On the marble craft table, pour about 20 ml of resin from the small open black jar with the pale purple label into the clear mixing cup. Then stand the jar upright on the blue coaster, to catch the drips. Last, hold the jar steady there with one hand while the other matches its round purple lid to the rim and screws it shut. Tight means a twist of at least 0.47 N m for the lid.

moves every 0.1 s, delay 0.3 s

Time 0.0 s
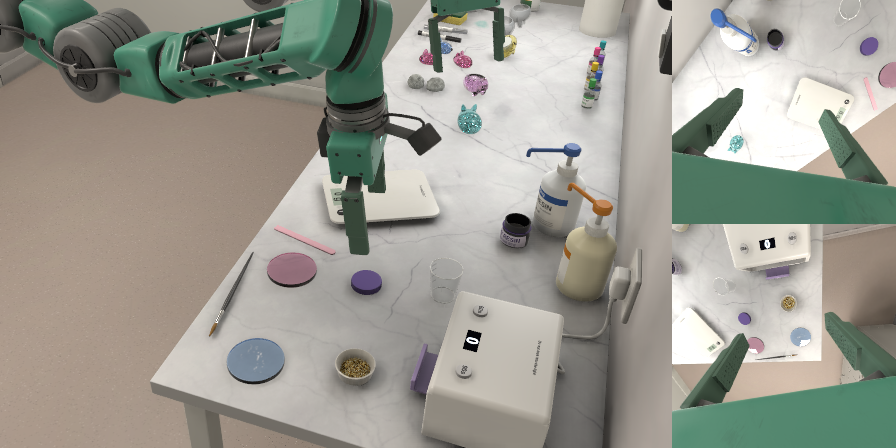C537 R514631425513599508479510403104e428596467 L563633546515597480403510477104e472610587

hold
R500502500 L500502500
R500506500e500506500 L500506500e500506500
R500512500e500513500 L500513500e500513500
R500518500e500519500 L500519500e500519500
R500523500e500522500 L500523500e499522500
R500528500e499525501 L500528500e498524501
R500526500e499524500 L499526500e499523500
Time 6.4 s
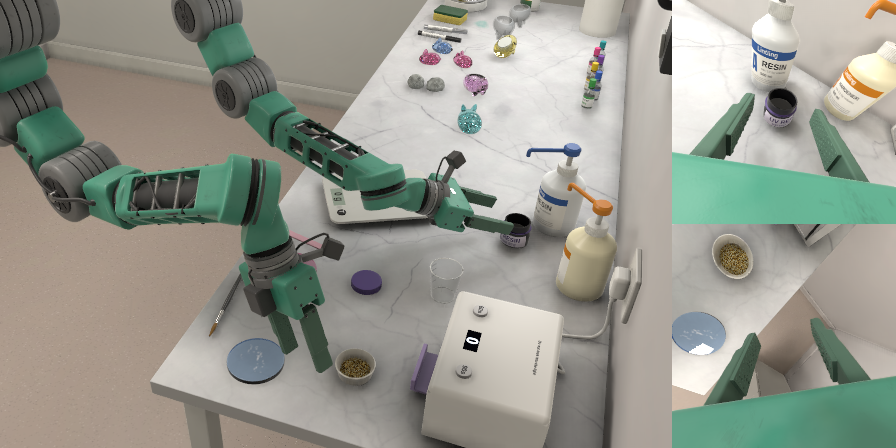C537 R495679410528594479562466429067e407652476 L582694514592536517519500402074e458658569

L515518503
L513515502
L511512501
L508509501
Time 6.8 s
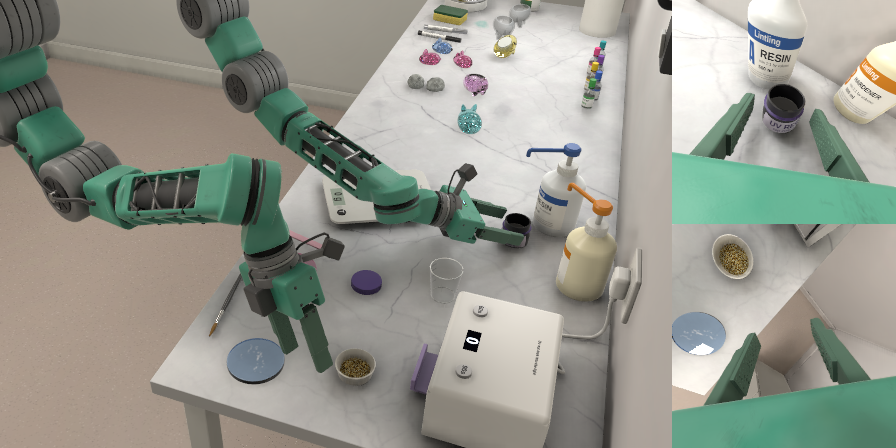C537 R495679410528594479562466429067e407652476 L589702516592536518519500402074e464653567

L505505501
hold
L500500500
L500501500500500500464
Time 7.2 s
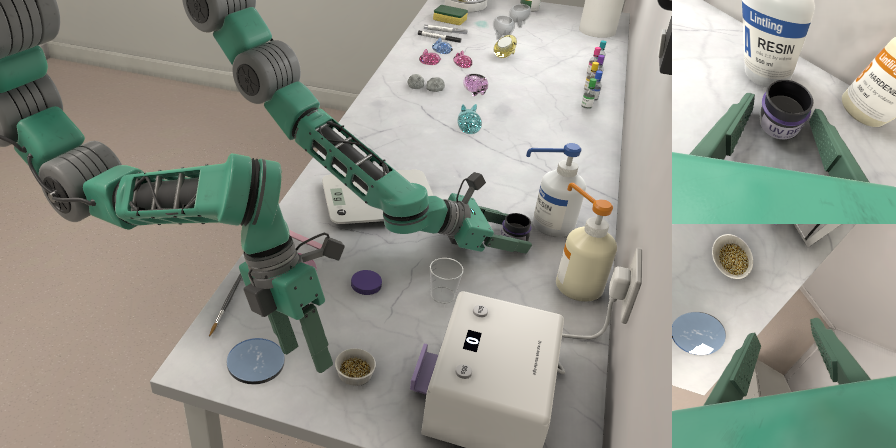C537 R495679410528594479562466429067e407652476 L593706516592536518519500402074e470646563

L500500500
hold
hold
hold
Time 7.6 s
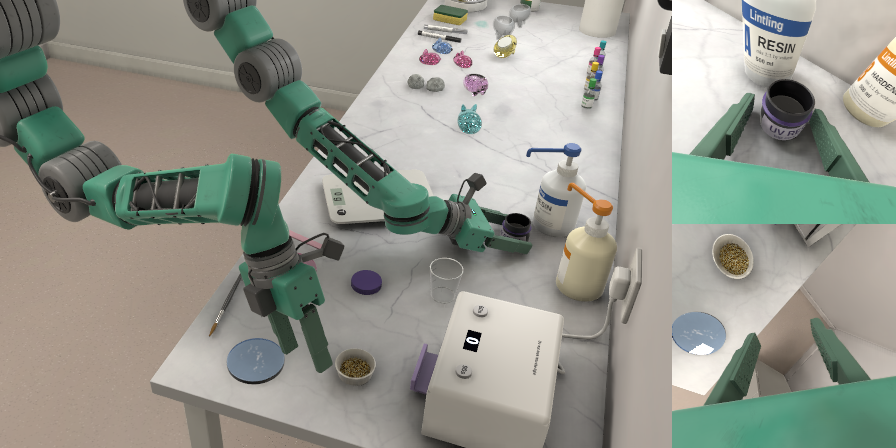C537 R495679410528594479562466429067e407652476 L594707516592536517519500402074e471645562

hold
hold
hold
hold
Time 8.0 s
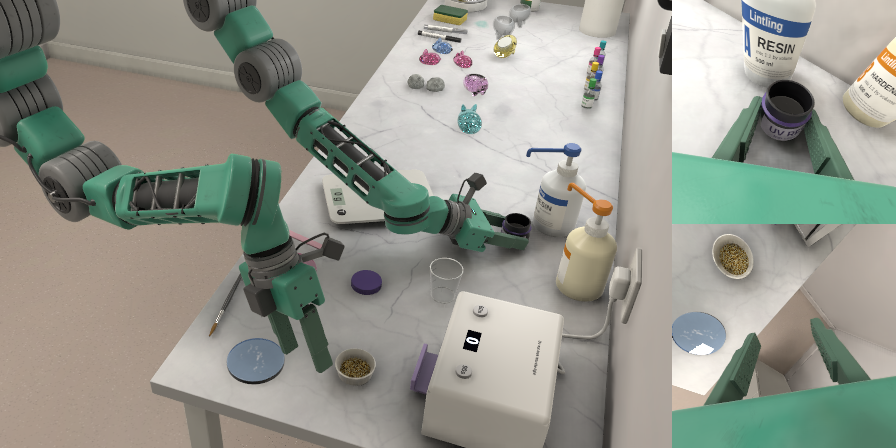C537 R495679410528594479562466429067e407652476 L594706516592536517519500402053e471645562

hold
hold
hold
L498489498500501500500
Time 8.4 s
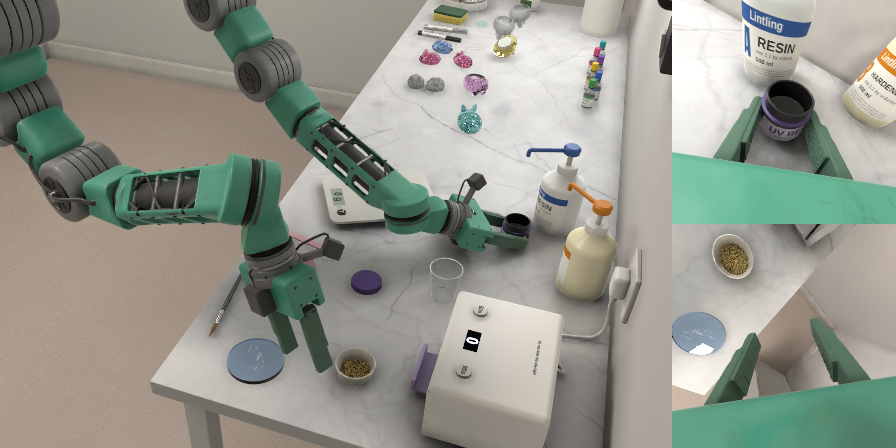C537 R495679410528594479562466429067e407652476 L594706516592536517519500402052e471645562

L496477496500503500500
L490469489500510500500
L483468483500516500500
L476469478502518500500
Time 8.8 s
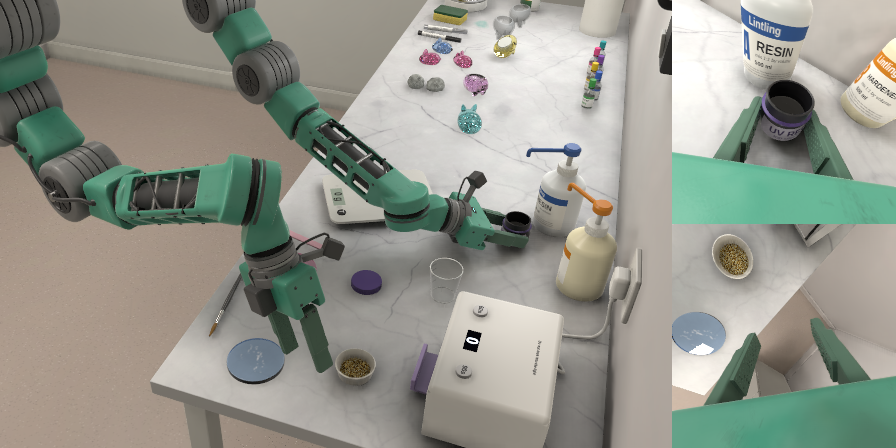C537 R495678410528594479562466429067e407652476 L593704516592536517518500402052e470646563

L472471476504518500500
L471477475508517501500
L471482478511516503500
L471488479513514504500
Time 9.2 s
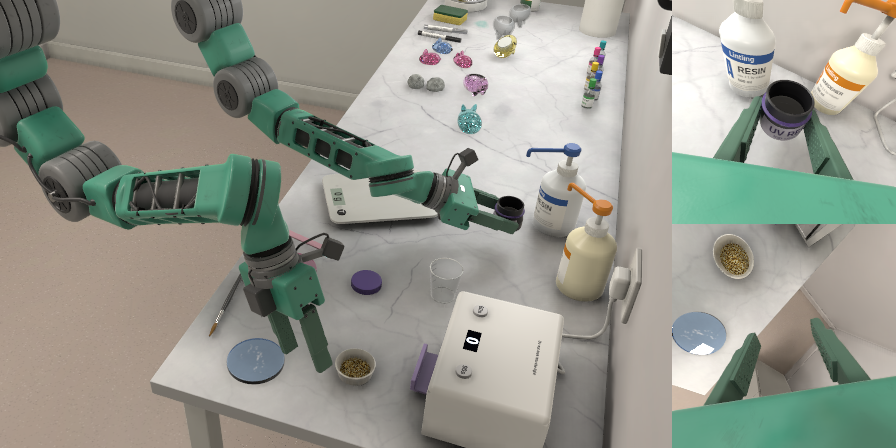C537 R495679410528594479562466429067e407652476 L586691509593537498497502400052e458659573

L472491480514513504500
L472495481515512505500
L473497482515511506500
L473500483516509506500
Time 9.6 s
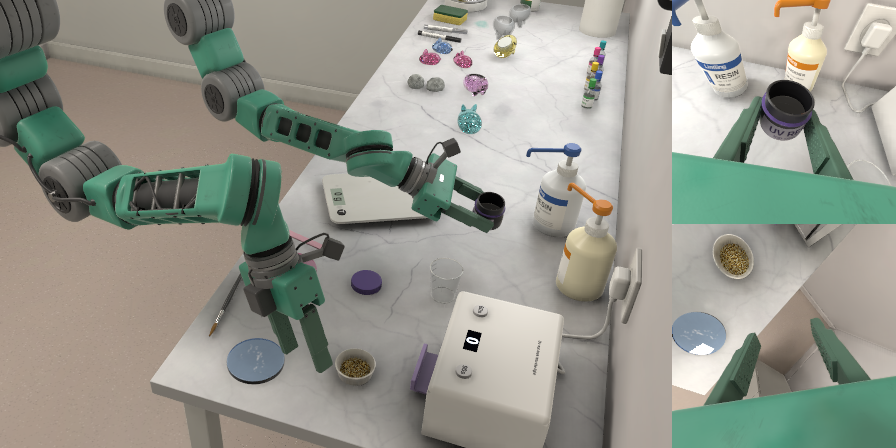C537 R495679410528594479562466429067e407652476 L573685499589542484475516405052e451664577

L474503484517507506500
L476504485517504505500
L478505487517501504500
L481506490516500503500
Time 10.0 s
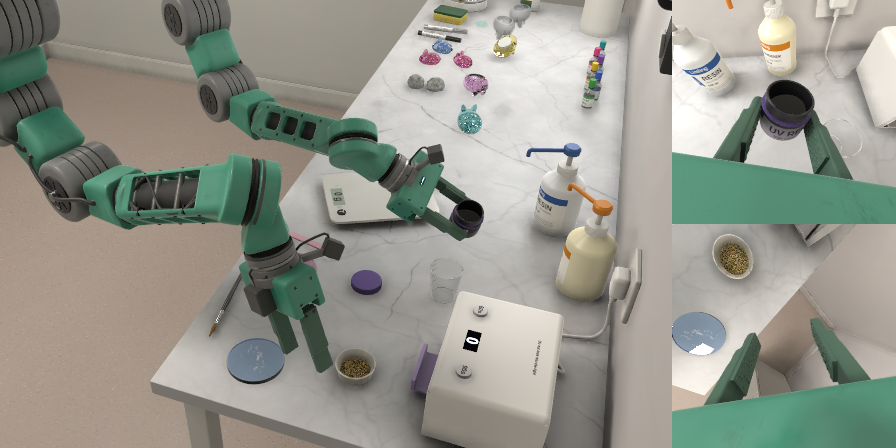C537 R495679410528594479562466429067e407652476 L562684492583553482460534415052e449663575

L485506493513499502500
L492504496508500502500
L497502498503500501500
hold
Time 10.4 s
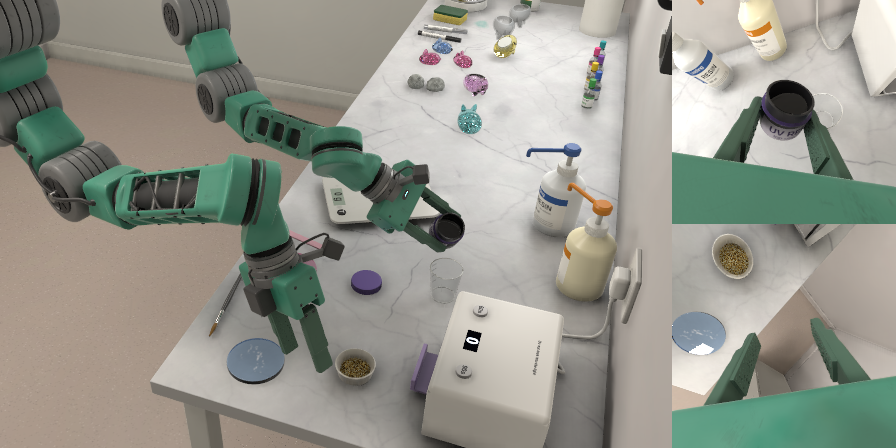C537 R495679410528594479562466429067e407652476 L554686487579561493456550425052e449660569

hold
hold
hold
hold
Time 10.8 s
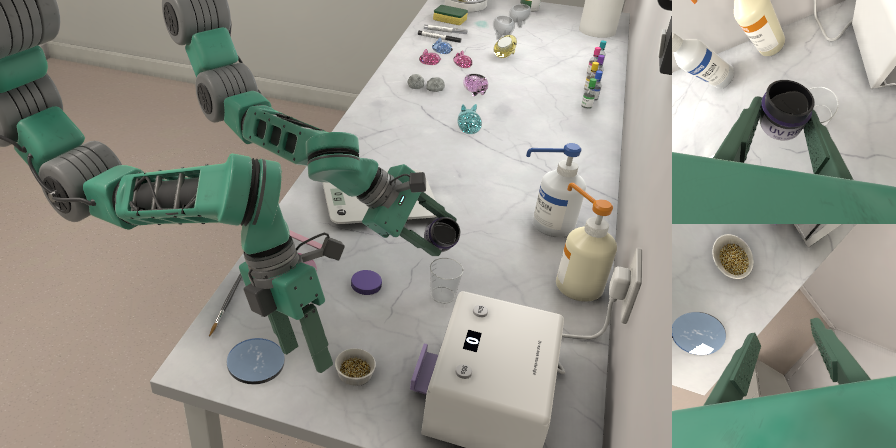C537 R495679410528594479562466429067e407652476 L552687486579562496455553428052e450659566

L500499501507500501500
L500498502514500502500
L500497502518500503500
L499499502518500503500
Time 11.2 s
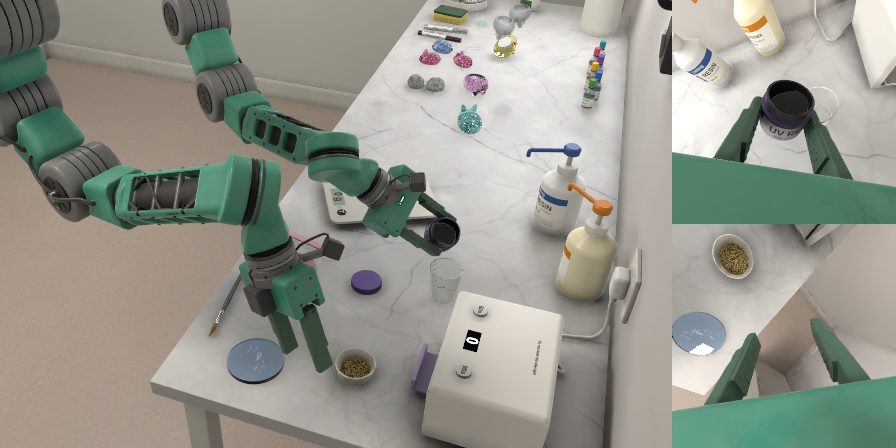C537 R495679410528594479562466429067e407652476 L552687486579562497455553428052e450659566

L499500502517500503500
L499500501516500503500
L500499500515500503500
L500498500514500503500
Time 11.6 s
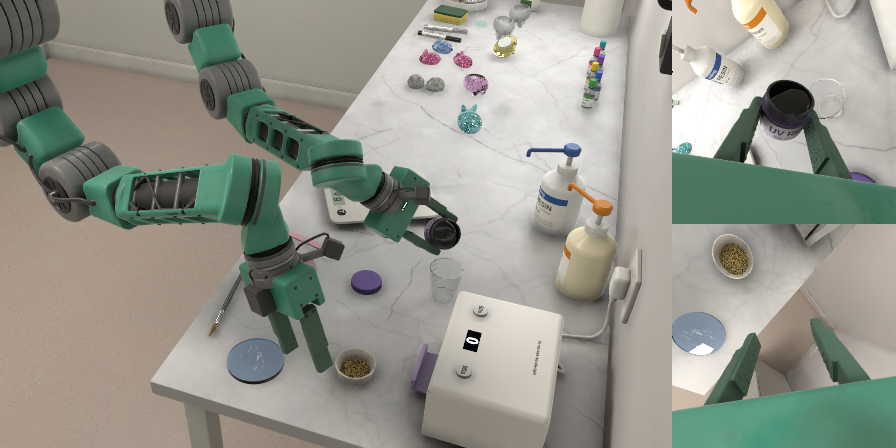C537 R495679410528594479562466429067e407652476 L552686487576564512453567443052e453654560

L500498500514499502500
L500499500513500502500
L500500500509500502500
L500500500503500501500
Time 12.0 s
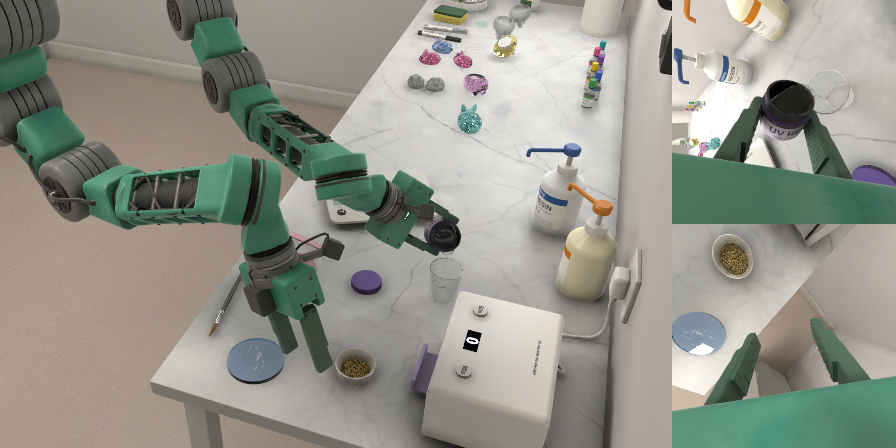C537 R495679410528594479562466429067e407652476 L552686488573563526450576458052e456647553

L500500500
hold
hold
hold
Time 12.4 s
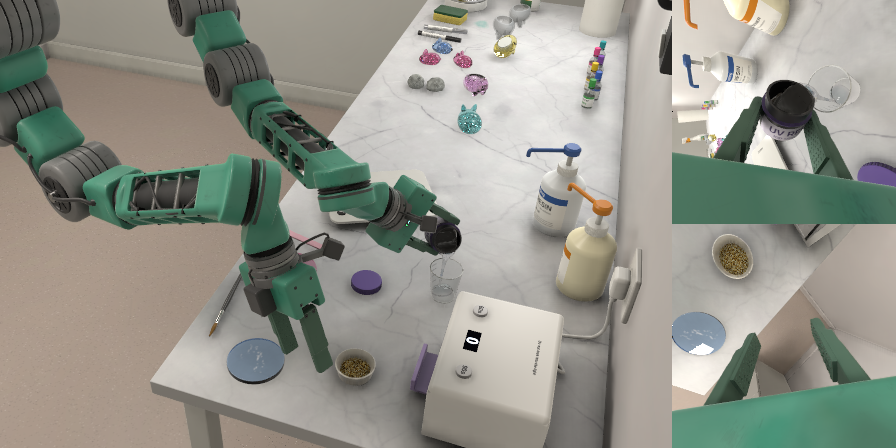C537 R495679410528594479562466429067e407652476 L552686488572562532448578466052e458641548

hold
hold
hold
hold
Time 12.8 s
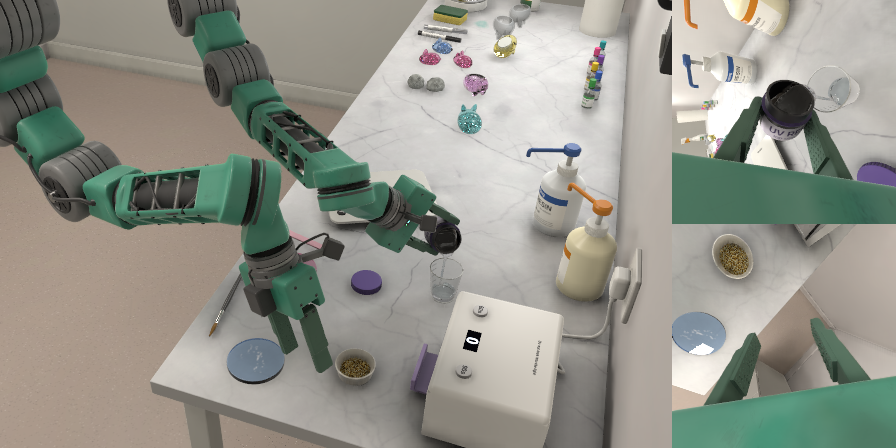C537 R495679410528594479562466429067e407652476 L552686488572562532448578466052e458641548

hold
hold
hold
hold
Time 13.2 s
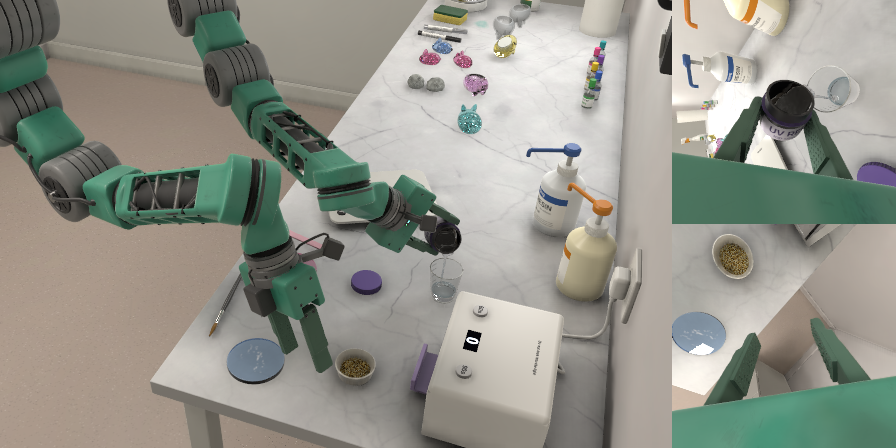C537 R495679410528594479562466429067e407652476 L552686488572562532448578466052e458641548

hold
hold
hold
hold
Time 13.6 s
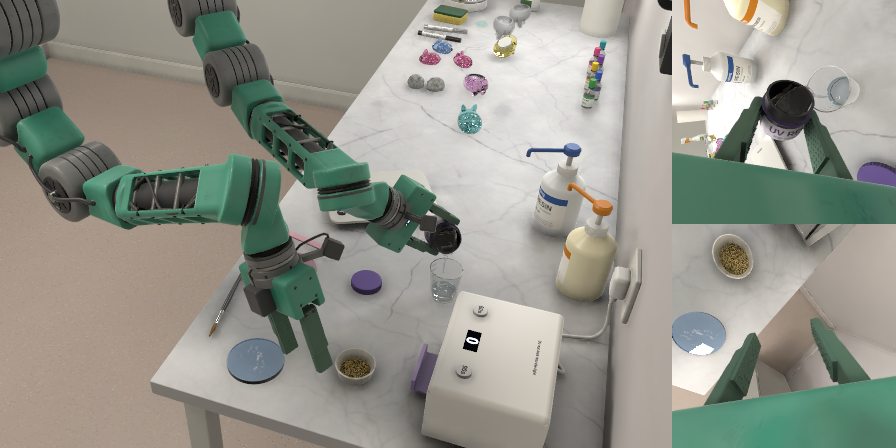C537 R495679410528594479562466429067e407652476 L552686488572562532448578466052e458641548

hold
hold
hold
hold
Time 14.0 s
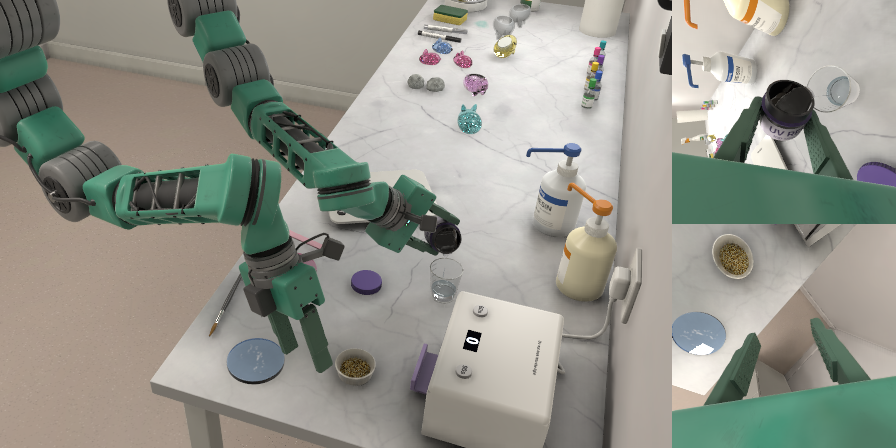C537 R495679410528594479562466429067e407652476 L552686488572562532448578466052e458641548

L500501500493500499500
L500501500486500497500
R500500501 L500501501482500497500
L500500500481500496500
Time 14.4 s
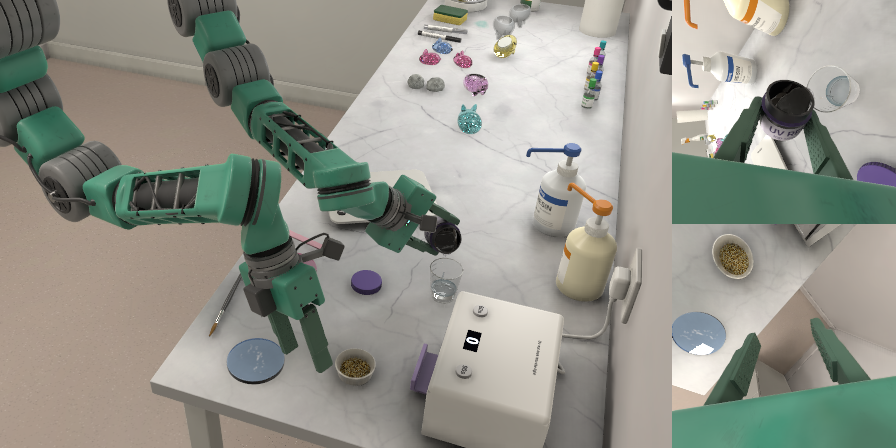C537 R495679410528594479562466429067e407652476 L552686487572562532448578465052e458641548

L501500499481500496500
L500500498481500496500
L497499496481500497500
L493497493480500497500
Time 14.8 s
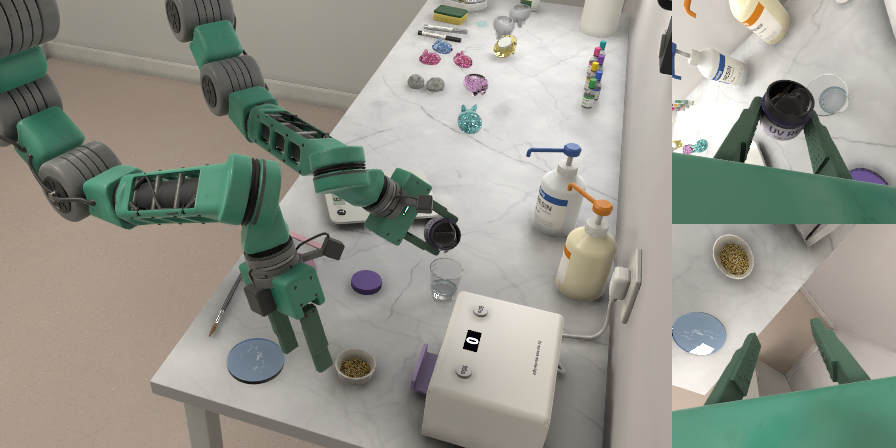C537 R495678410528594479562466429067e407652476 L552686487575564516452569446052e454650556

L487495489480500496500
L480494485480500496500
L473494480481500496500
L469495477481501497500
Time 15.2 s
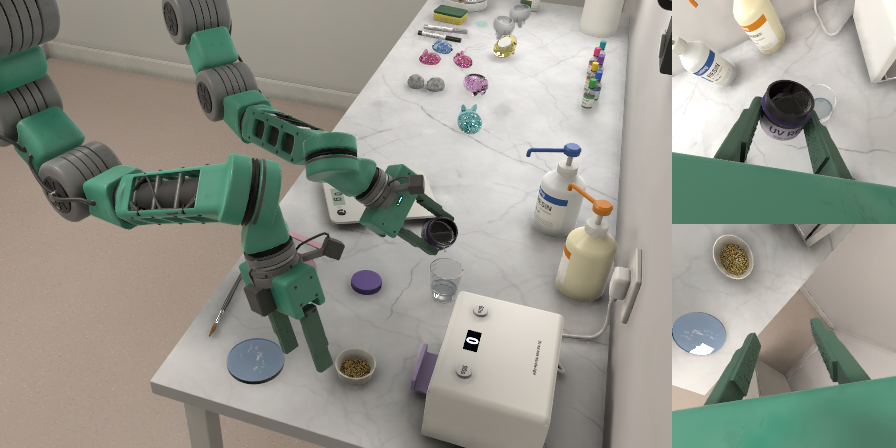C537 R495678410528594479562466429067e407652476 L551685485578562498455554429052e450657564

L466496475482504498500
L464498474483507500500
L462499471483509500500
L460500469483510500500
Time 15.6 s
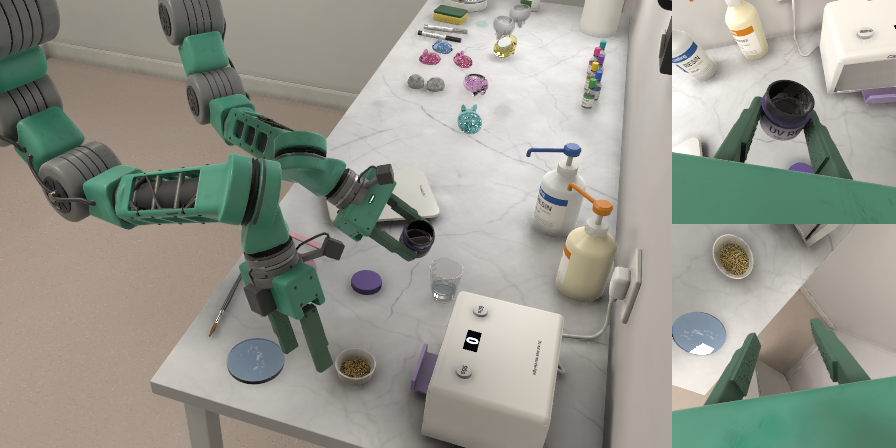C537 R495678410528594479562466429067e407652476 L539683477581555481457535417052e443662570

L456501467484512500500
L454502467485512499500
L454503467486512499500
R501500502500500501500 L453505467488513499500
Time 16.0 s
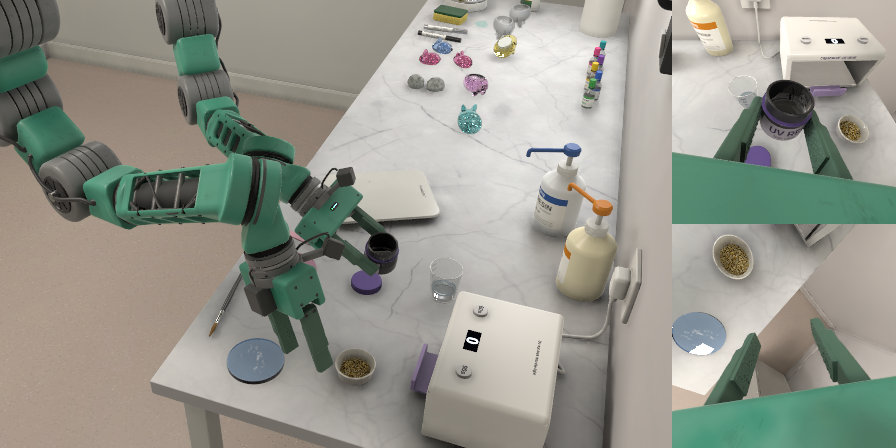C537 R495678410528594479562466429067e407652476 L523683465578548459446515417052e437666576

R505500515501499502500 L453506468492514499500
R510501530503498504500 L452509469496514499500
R514503543504497506500 L452512470499514500500
R516504550503497506500 L453515472500515500500
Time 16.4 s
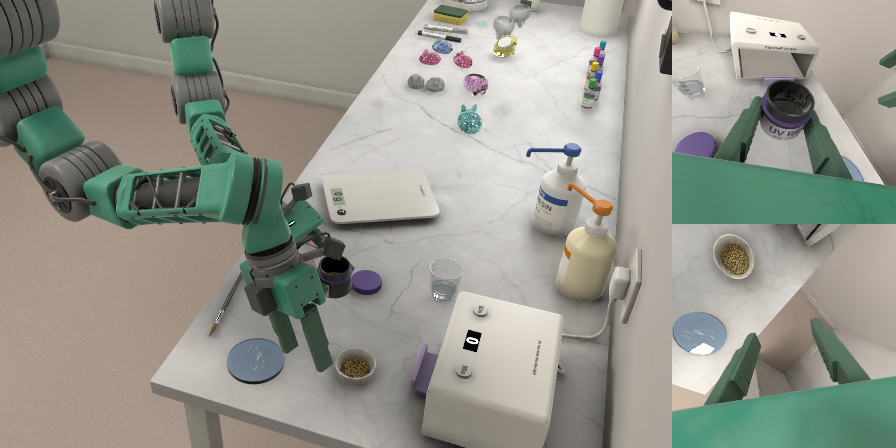C537 R496679410527594479562467429067e407652476 L504684451569537438433502426052e432669580

R518505553503497506500 L458518475500516500500
R517507554504497506500 L464521480500516500500
R518507553504496506500 L475523486500512500500
R518509554504496506500 L485522491500507500500
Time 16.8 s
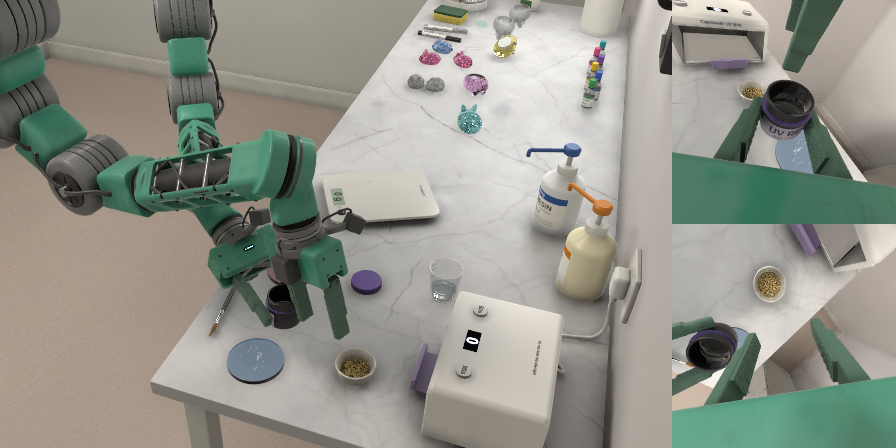C537 R501680428520597484567474430067e409651479 L485689438555536425419500441052e430669579

R518511554504497505500 L493516496
R517513553504497505500 L498505499500501500500
R516515552505496506500 L500500499
R516518552505496506500 L501500500
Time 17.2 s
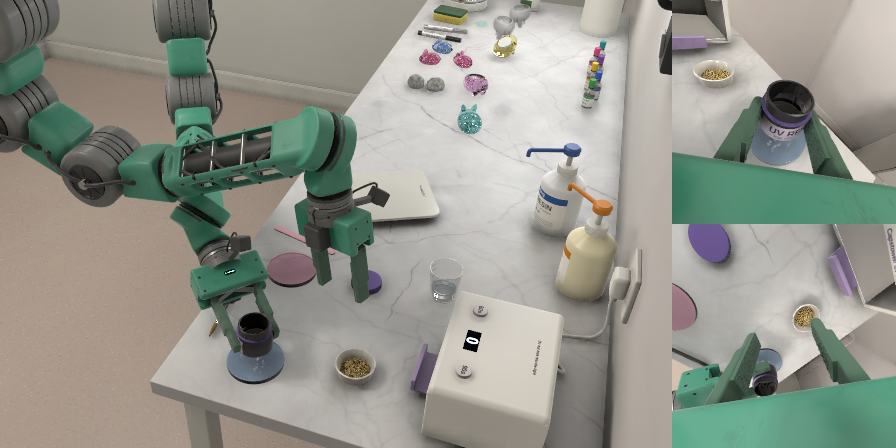C537 R508683451512599490572484433067e413649483 L475698433544536418412500453052e429669578

R515520546505496506500
R512523540505496506500
R509525528503497504500
R506525518501498501500
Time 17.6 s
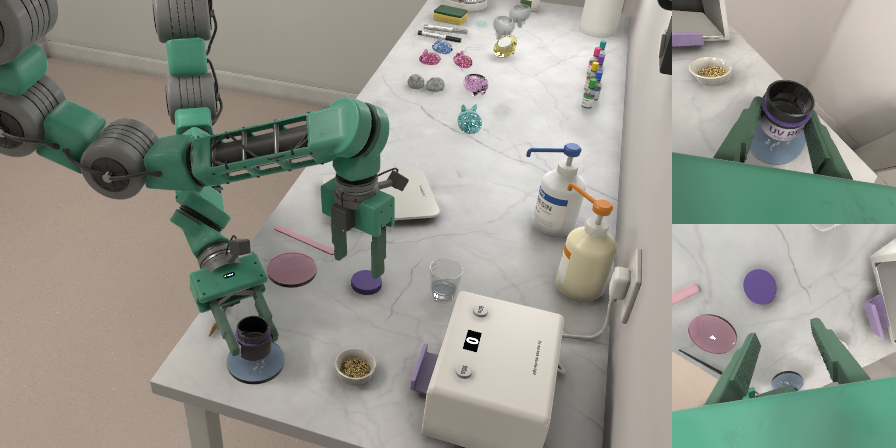C537 R515690472505600496576494436067e420648487 L475699433544536417412500453052e429668578

R502517508
hold
hold
hold
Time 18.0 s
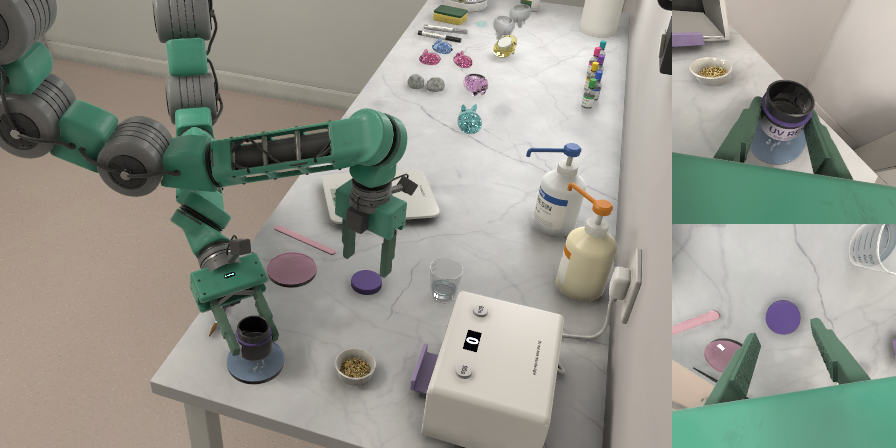C537 R518700483499600500579500439067e425648489 L475699433544536417411500453052e429668578

hold
hold
hold
hold
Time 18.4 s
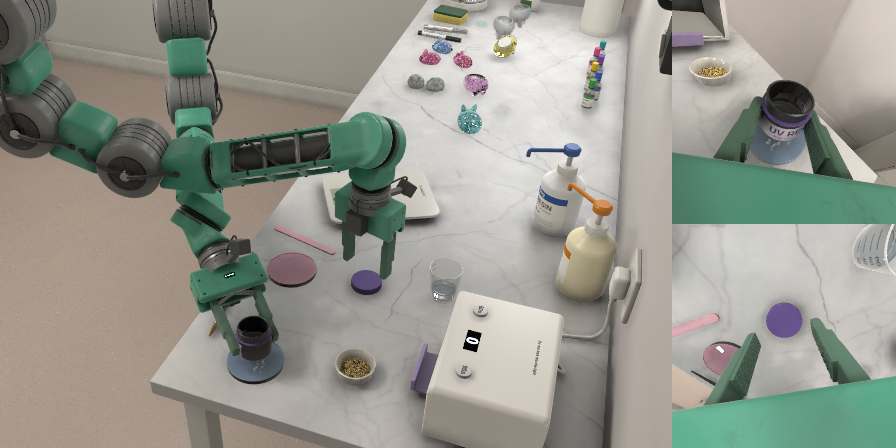C537 R518700483500600500579500439067e424649489 L475699433544536417411500453052e429668578

R500506500 L500504500
R500513500 L500507500
R500517500 L500509500
R500515500 L500508500
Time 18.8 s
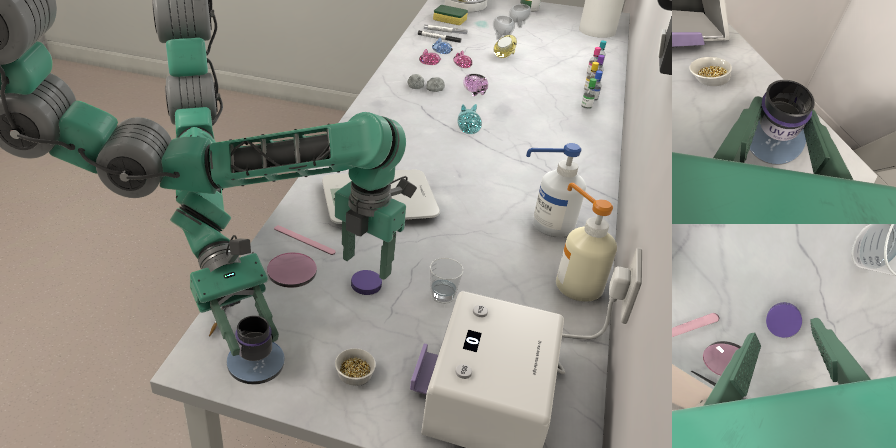C537 R518700482500600500579500439067e424649489 L475699433544536417411500453052e429668578

R501513500 L500508500
R500511500 L500506500
R500509500 L500505500
R500507500 L500504500
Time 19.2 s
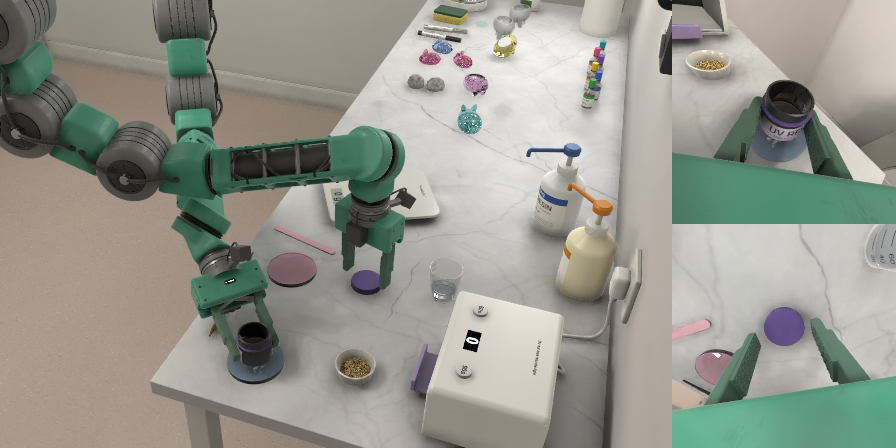C537 R518707483500600500579500438067e424651489 L475702433544536417411500453052e430668578

R501504500
R501501500
hold
R499500500500500500471
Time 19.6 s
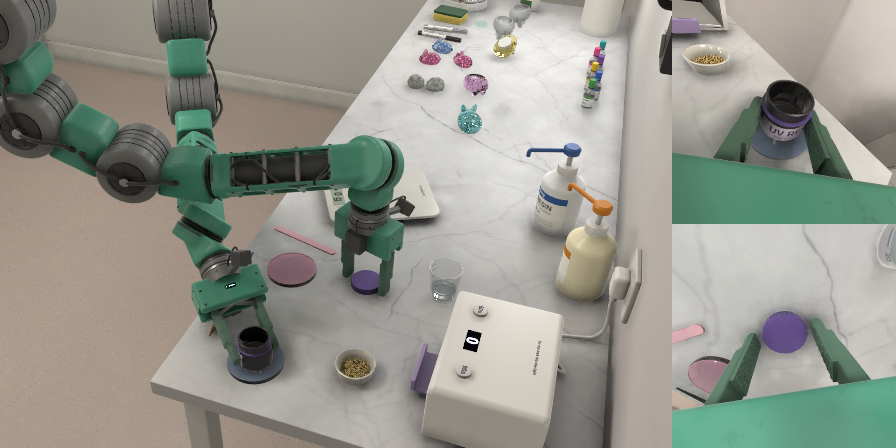C537 R518710483500600500579500439067e424652489 L475704433544536417411500453052e430668577

hold
hold
hold
hold
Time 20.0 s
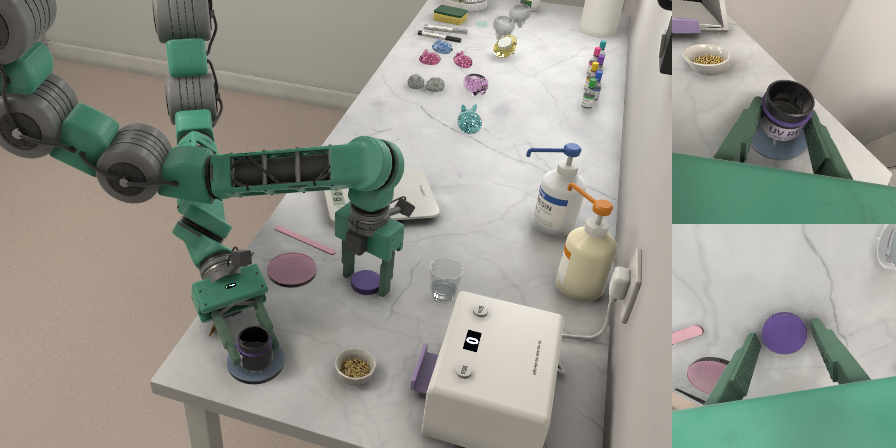C537 R518710483500600500579500439067e424652489 L475704433544536417411500453052e430668577

hold
hold
hold
hold
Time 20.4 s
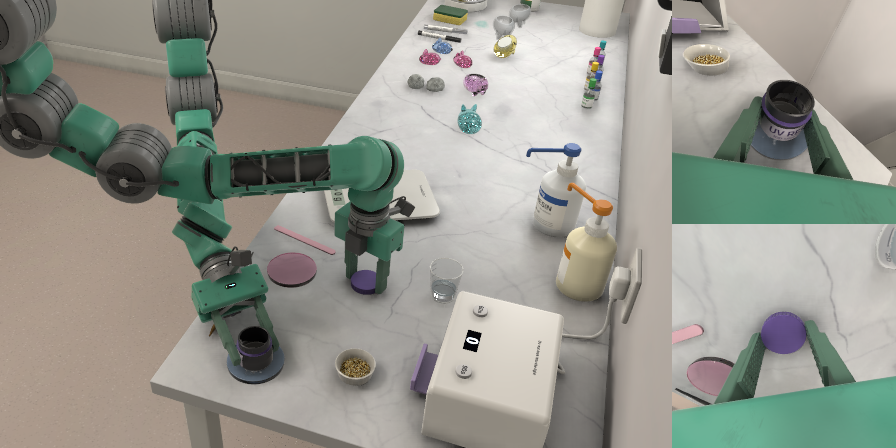C537 R518710483500600500579500439053e423652489 L475704433544536417411500453052e430668577

hold
hold
hold
R497487497
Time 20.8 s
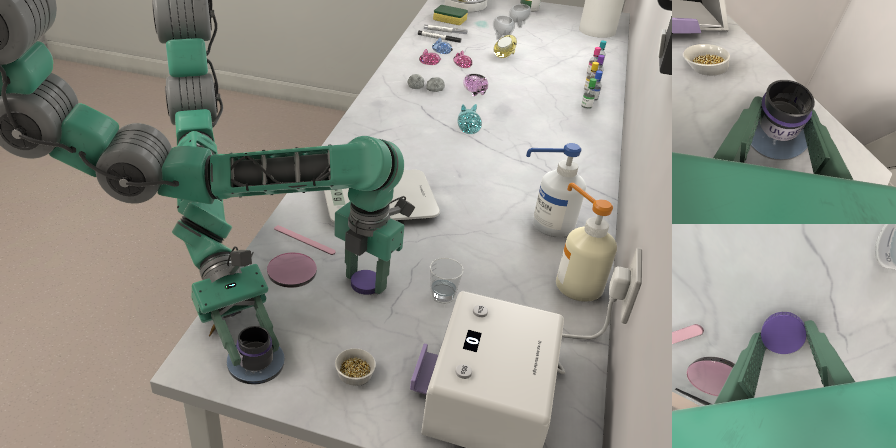C537 R518710483500600500579500439052e423652489 L475704433544536417411500453052e430668577

R492475492
R484467483
R473468474
R467470467
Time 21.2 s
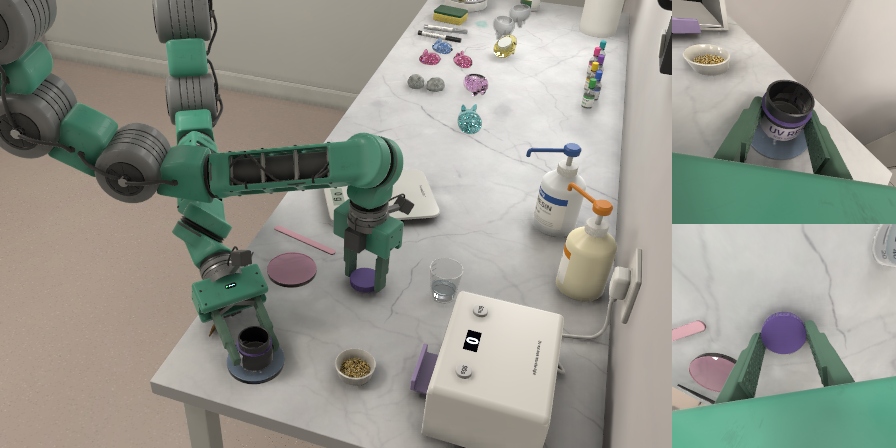C537 R517707482501600500579499439052e423652489 L475704433544536417411500454052e430668577

R463476464
R462482462
R460485460
R459489459
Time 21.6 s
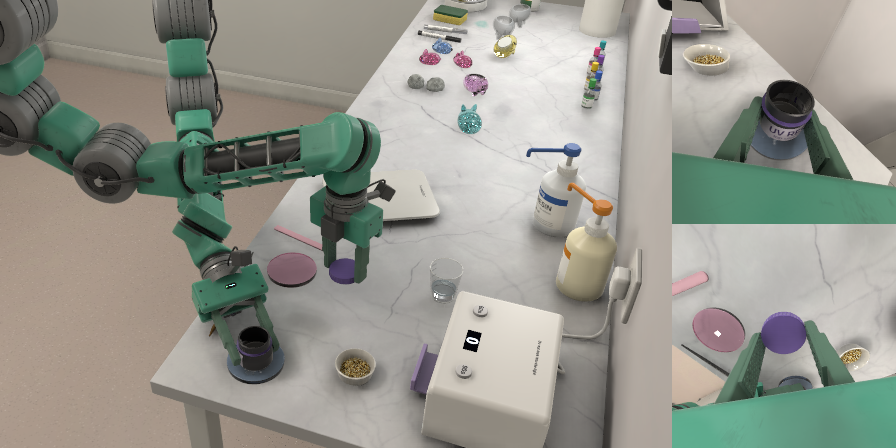C537 R506694471501600500579499439052e416650487 L475704433543536417411500454052e430668577

R460493460
R461498461
R462503462
R467508468
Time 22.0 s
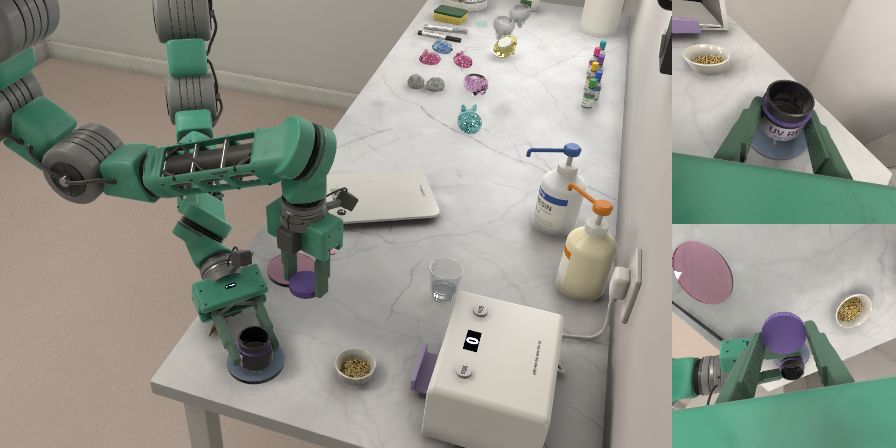C537 R491688454501600500579499438052e405650485 L475704433543536417411500454052e430668577

R475512475
R484515484
R491516491
R496511497
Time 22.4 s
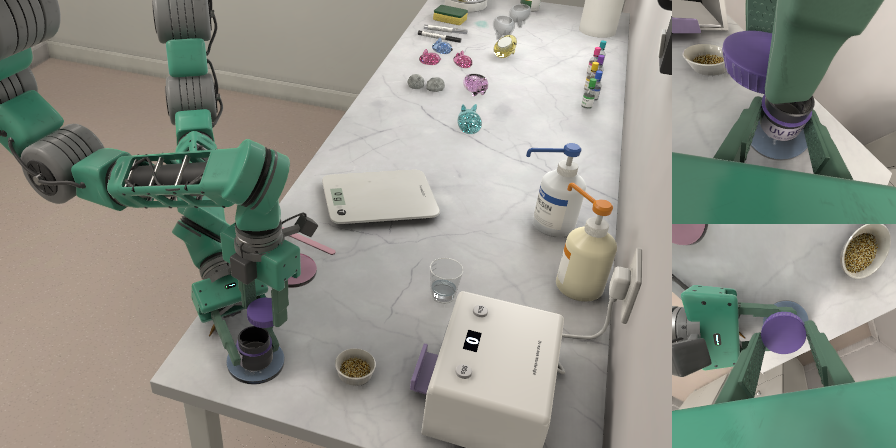C537 R476690440500600500579500439052e397650485 L475704433543536417411500454052e430668577

R500504499
hold
hold
hold
